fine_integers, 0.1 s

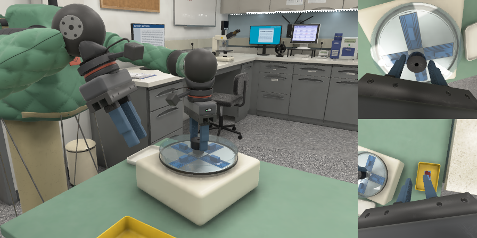R 652 -671 254, 45 -2 -89, -3 -100 1, 28. L 735 -416 146, 0 0 -100, -53 85 0, 54. Camera 829 -1127 441, -20 93 -30, 98 20 0
65166,-67077,25425,30420,-371,7310,2774,73519,-41573,14617,-8669,30195,-20,5431

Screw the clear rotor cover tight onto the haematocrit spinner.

65219,-67142,25371,30422,-371,7307,2774,73554,-41581,14581,-10236,29707,9,2731
